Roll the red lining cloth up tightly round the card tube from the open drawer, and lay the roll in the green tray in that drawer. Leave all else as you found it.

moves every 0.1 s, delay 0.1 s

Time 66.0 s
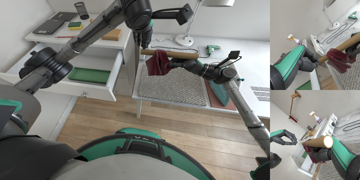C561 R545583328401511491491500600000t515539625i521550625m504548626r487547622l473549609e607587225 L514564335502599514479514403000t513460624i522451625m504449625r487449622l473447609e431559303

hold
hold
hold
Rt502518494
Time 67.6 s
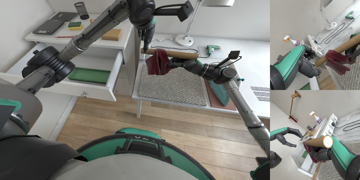C561 R545583328401511491491500600000t515540625i522551626m504548625r487547622l473549609e607587225 L517565339502600509475509404049t515486625i522421626m504422625r487421622l473419609e434558304

L503501504499501500500
L503501504499502500500
L503504504
L502508503
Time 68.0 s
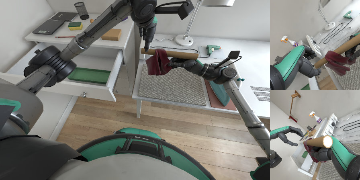C561 R545583328401511491491500600000t515540625i522551626m504548625r487547622l473549609e607587225 L518566341502600507473507404048t515485624i521422626m504422625r487421622l473419609e435559304

L501513501
L500516500
L500518500
L500517500
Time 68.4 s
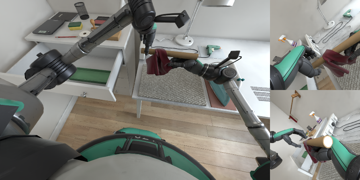C561 R545583328401511491491500600000t515540625i522551626m504548625r487547622l473549609e607587225 L518572342502600507472507404048t515485624i521422626m504422625r487421622l473419609e434561303

L499512500
hold
hold
hold
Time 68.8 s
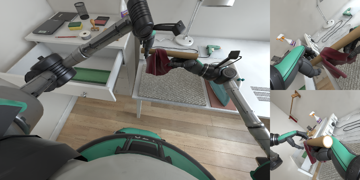C561 R545583328401511491491500600000t515540625i522551626m504548625r487547622l473549609e607587225 L518576342502600507473507404048t515485624i521422626m504422625r487421622l473419609e433563302

hold
hold
hold
hold
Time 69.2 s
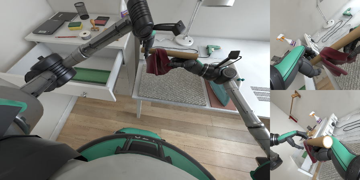C561 R545583328401511491491500600000t515540625i522551626m504548625r487547622l473549609e607587225 L518576342502600507473507404048t515485624i521422626m504422625r487421622l473419609e433563302

hold
hold
hold
hold
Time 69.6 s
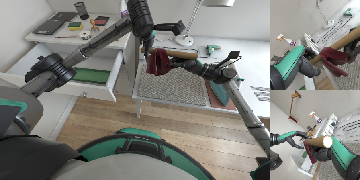C561 R545583328401511491491500600000t515540625i522551626m504548625r487547622l473549609e607587225 L518576342502600507473507404048t515485624i521422626m504422625r487421622l473419609e433563302

hold
hold
hold
hold
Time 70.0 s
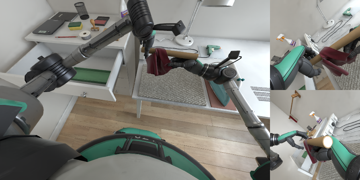C561 R545583328401511491491500600000t515540625i522551626m504548625r487547622l473549609e607587225 L518576342502600507473507404048t515485624i521422626m504422625r487421622l473419609e433563302

hold
hold
hold
hold
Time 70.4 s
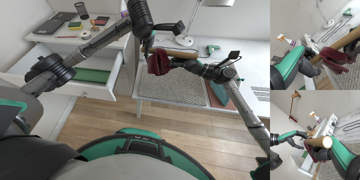C561 R545583328401511491491500600000t515540625i522551626m504548625r487547622l473549609e607587225 L518576342502600507473507404048t515485624i521422626m504422625r487421622l473419609e433563302

hold
hold
hold
hold
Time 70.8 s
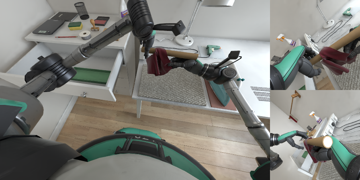C561 R545583328401511491491500600000t515540625i522551626m504548625r487547622l473549609e607587225 L518576342502600507473507404048t515485624i521422626m504422625r487421622l473419609e433563302

hold
hold
hold
Lt500499500i500502500m500501500r500501500l500501500
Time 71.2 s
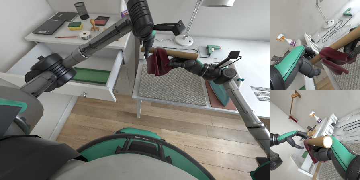C561 R545583328401511491491500600000t515540625i522551626m504548625r487547622l473549609e607587225 L518576342502600507473507404048t515485624i521422626m504422625r487421622l473419609e433563302

Lt500495500i500505500m500505500r500505500l500505500
Li500505500
Lt500495500i500506500m500505500r500505500l500505500
Lt500495500i500506500m500498500r500499500l500505500
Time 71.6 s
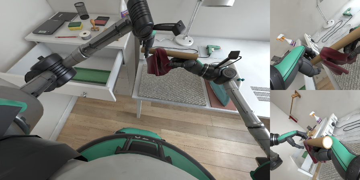C561 R545583328401511492492500600000t515540625i522551626m504548625r487547622l473549609e607587225 L518576342502600507473507404039t515480625i521427626m504426625r487426622l473424609e433563302

Lt500496500i500506500l500505500
Lt500496500i501500500l500505500
Lt500495500l500505500
Lt500495500l500505500
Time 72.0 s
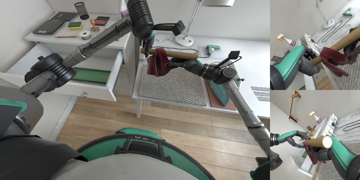C561 R545583328401511492492500600000t515540625i522551626m504548625r487547622l473549609e607587225 L518576342502600507473507404034t515475625i521429626m504423625r487424622l473430609e433563302

Lt500495500i500499500l500505500
Lt500495500l500505500
Lt500496500l500505500
Lt500496500l500505500
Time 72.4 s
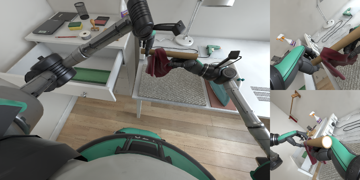C561 R545583328401511491491500600000t515540625i522551626m504548625r487547622l473549609e607587225 L518576342502600507473507404028t515469625i521429626m504423625r487424622l473437609e433563302

Lt500496500l500505500
Lt500495500l500505500
Lt500497499i500504499m500501500l500491500
Lt501491497i499508499m501503500r500501500l500488500
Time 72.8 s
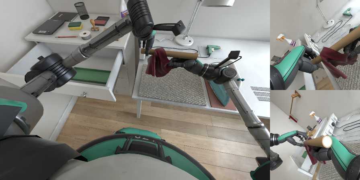C561 R545583328401511491491500600000t515540625i522551626m504548625r487547622l473549609e607587225 L518576342502600507473507404026t515466625i521428626m504423625r487424622l473440609e433563302

Lt501486494i499511497m501504499r500502500
Lt502485494m500504499
Lt502485495i500512497m500503499r500502500l500501500
Lt502487496r500502500l500501500
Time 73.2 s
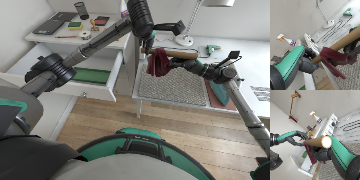C561 R545583328401511491491500600000t515540625i522551626m504548625r487547622l473549609e607587225 L518576342502600507473507404021t515463623i521428625m504426624r487426622l473430609e433563302

Lr500502500
Lr500502500
hold
hold
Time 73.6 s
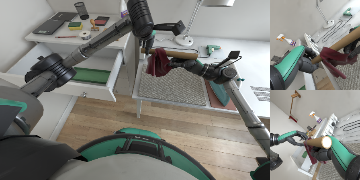C561 R545583328401511492491500600000t515540625i522551626m504548625r487547622l473549609e607587225 L518576342502600507473507404021t515464624i521429625m504427624r487427622l473431609e433563302

hold
Li499513497r500502499
hold
hold
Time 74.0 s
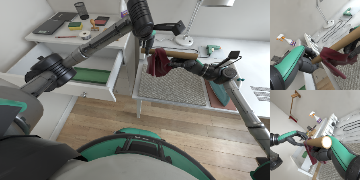C561 R545583328401511491491500600000t515540625i522551626m504548625r487547622l473549609e607587225 L518576342502600507473507404021t515464624i521429625m504427624r487427621l473431609e433563302

hold
L496497501
Rt502517494 L493494502
Ri498489496 L490494502
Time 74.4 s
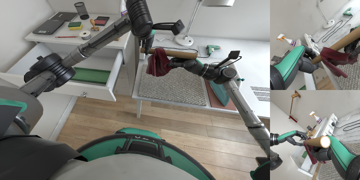C561 R545583328401511491491500600000t515540625i522551626m504548625r487547622l473549609e607587225 L517575342502600507473507404021t515464624i521429625m504427624r487428621l473431609e432563301

Rt502518494m501495498 L489496503
Rt502519493 L487498504
Ri499489495 L487498504
Rt502520492i499488495m500494497 L486498504
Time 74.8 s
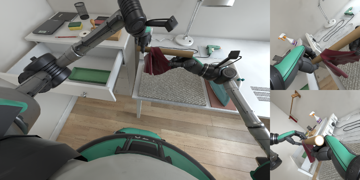C561 R545583328401511491491500600000t515540625i521551626m505548626r487547622l473549609e607587225 L512574344502600507472507404021t515464624i521429625m504427624r487428621l473431609e427562300

Rt502522491i498487495 L486498504
Rt502524490i497484494m500493496 L486498505
Rt503526488i498482493m501492496 L485498505e487495497
Rt504529486i500480491m501491495 L484498505
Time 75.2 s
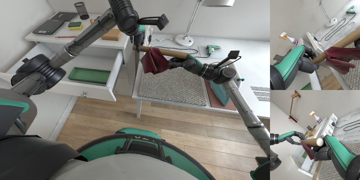C561 R544583328401510491491501600000t515541625i517552626m504547626r487547622l473549609e606587225 L506573345502600507472507404021t516465624i521429625m504428624r487428621l473431609e422561299

Rt504531485i502479491 L485498505
L485498505
L485499505
L490499504t499486495r500500501
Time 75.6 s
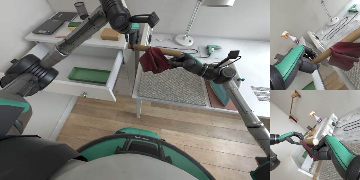C561 R544583328401510491491501600000t518544624i523554627m504545624r487547622l473549609e607587225 L500573347502600507472507404021t517465624i521430625m504428624r487428621l473431609e417561297

hold
hold
Lt499486495r500502500
hold
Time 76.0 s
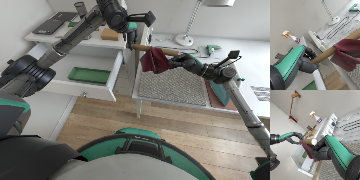C561 R544583328401510491491501600000t518544624i523553627m504544624r487547622l473549609e607587225 L499573347502600507472507404021t516465624i521430625m504428624r487428622l473431609e417561296

R502500499 L497500500
R505500499 L491499502
R507501499 L486499503
R508501498 L483498504
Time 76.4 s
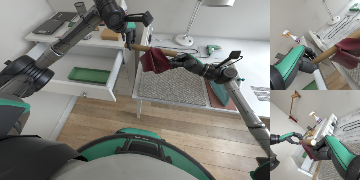C561 R546583328401510491491500600000t518544624i523554627m504544624r487547622l473549609e607587224 L496573348502600507472507404021t516465624i521430625m504428624r487428622l473431609e414560295

R510502498 L482497505500500500500
R510501498 L482498504
R509501498 L483498504
R508500498 L484498504
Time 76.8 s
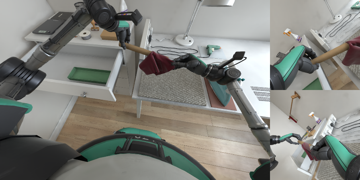C561 R549583327401511492492500600000t518545624i523554627m504544624r487547622l473549609e607586223 L489573349502600507472507404021t515465624i521430625m504428624r487428622l473431609e409559292

R508499499 L483498504
R507497499 L483497504
R507497499 L483497505t498485495i500510498r500502499
R507497498 L483498505
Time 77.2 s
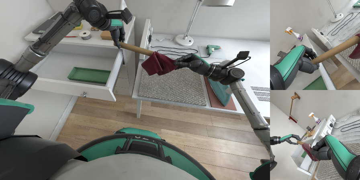C561 R552582327401511492492500600000t518545624i523554627m504544624r487547622l473549609e608586223 L483572351502600507472507404021t516465624i521430625m504428624r487428622l473431609e404558289

R508498498 L483498504
R508498498 L483498504
R507497498 L483498504
R507497499 L482498505
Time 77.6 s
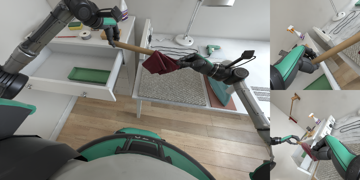C561 R554581326401511491491501600000t518545624i523554627m504544624r487547622l473549609e609585222 L476571352502600507472507404021t516465624i522430626m504428624r487428621l473431609e400556285

R507497499 L482498505
R507497499t501525487i496479491m501495497 L484499504
R505498499t499517492i497484493m501497498 L487499502
Rt499512495i497487495m501499499
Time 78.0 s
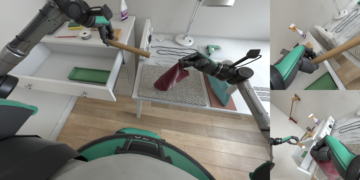C561 R557580326401511491491500600000t518544624i523554627m504544624r487547622l473549609e610584222 L469571354502600507472507404021t514465624i522430626m504427624r487427621l473431609e396554282

hold
Rm500498499
hold
hold
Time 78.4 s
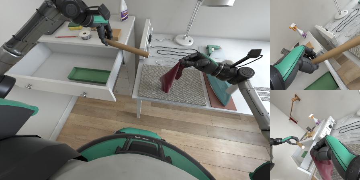C561 R557580326401511491491500600000t517545624i522554627m504545624r487547622l473549609e610584222 L469571354502600507472507404021t514465624i522430626m504427624r487427621l473431609e395554282

hold
hold
hold
hold
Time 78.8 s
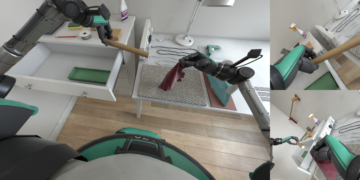C561 R557580326401511491491500600000t517545624i522554627m504545624r487547622l473549609e610584222 L469571354502600507472507404021t514465624i522430626m504427624r487427621l473431609e395554282

hold
Lt500486495i499511497r501502499
hold
hold
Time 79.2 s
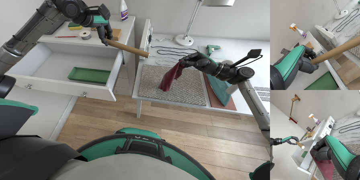C561 R557580326401511491491500600000t517545624i522554627m504545624r487547622l473549609e610584222 L469571354502600507472507404021t514465624i521430625m504427624r487427621l473431609e395554282

hold
hold
Lt501486496r500501500
hold
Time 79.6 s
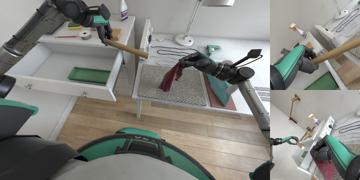C561 R557580326401511491491500600000t517545624i522554627m504545624r487547622l473549609e610584222 L469571354502600507472507404021t514465624i521430625m504427624r488426621l473431609e395554282

hold
hold
hold
Lt502486495r500502500
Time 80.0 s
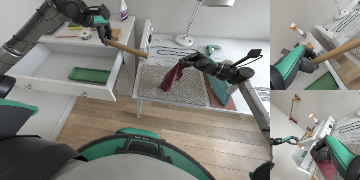C561 R557580326401511491491500600000t517545624i522554627m504545624r487547622l473549609e610584222 L469571354502600507472507404021t514465624i521430625m504427624r488426621l473431609e395554282

hold
hold
hold
hold
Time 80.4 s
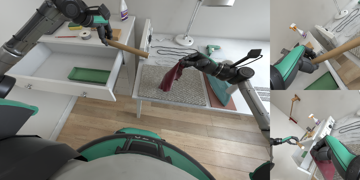C561 R557580326401511491491500600000t517545624i522554627m504545624r487547622l473549609e610584222 L469571354502600507472507404021t514465624i521430625m504427624r487426621l473431609e395554282

hold
hold
R506491496 L519502496499497499500e511504510
R512483492 L538505492499494498500e523510520
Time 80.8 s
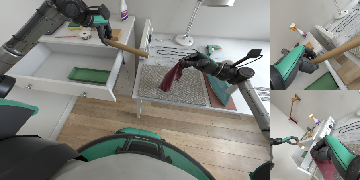C561 R557580326401511491491501600000t517545624i522554627m504545624r487547622l473549609e610584222 L469571354502600507473507404021t514465624i521430625m504427624r487426621l473431609e396554282

R515481490 L546506491500493497500
R514481491t499513495i498485495 L546507491500493497500
R513480491t499512495i498486495 L545506491500493498500
R513480491 L544507491499493498500
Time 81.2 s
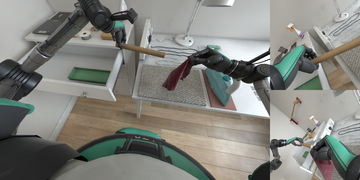C561 R564571321401511492492500600000t517544624i521554627m504545624r487547622l473549609e614580218 L491574350506600506485507401021t514465624i521430625m504427624r487426621l473431609e412561293

R513481491 L543509494499494498500t503486495
R514481491e508490493 L543512497500496498500
R514481491e508489493 L542515501500497498500
R513481491e506491493 L540518504500498499500
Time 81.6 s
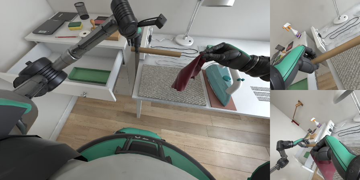C561 R570562317401511492492501600000t517543624i521553626m504545624r487547622l473549609e617575214 L510580349508600505492506400021t515465624i521430625m504427624r488427621l473431609e428565299

R513481491e505492494 L539520507
R512482491e504493494 L538522509
R508488495e503496497 L535524510
Re501499499 L531525510
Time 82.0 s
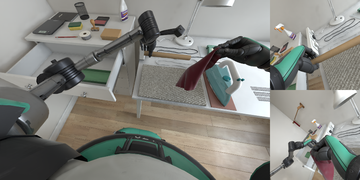C561 R575556314401511492492500600000t517543624i521553626m504545624r487547622l473549609e619573213 L525588352508600505493506400021t515465624i521430625m504427624r488427621l473431609e439567301

R500500500 L526528511
L521529512
L514532511
L510533511e509505497
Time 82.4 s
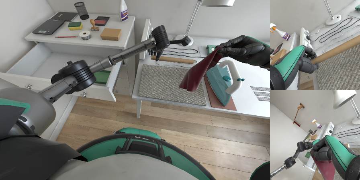C561 R575555314401511491491500600000t517543624i521553626m504545624r487547622l473549609e619572212 L537602357508600505493506400021t515465624i521430625m504427624r488427621l473431609e452570300

L507533511
L505532511t501487496r500502500
L504531509501500500500
L503527507
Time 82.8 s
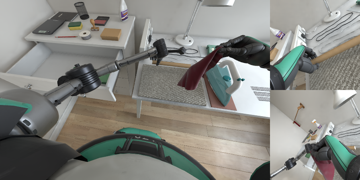C561 R575555314401511491491500600000t517543624i521553626m504545624r487547622l473549609e619572212 L540616361508600506493506400021t515465624i521430625m504427624r487427621l473431609e456572298

L501523504
L500519501
L499510500
hold
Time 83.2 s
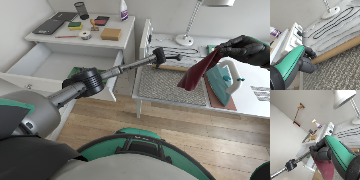C561 R575555314401511491491500600000t517543624i521553626m504545624r487547622l473549609e619572212 L540624363508600506493506400021t515465624i521430625m504427624r487427621l473431609e458574297

hold
L500500500
hold
hold
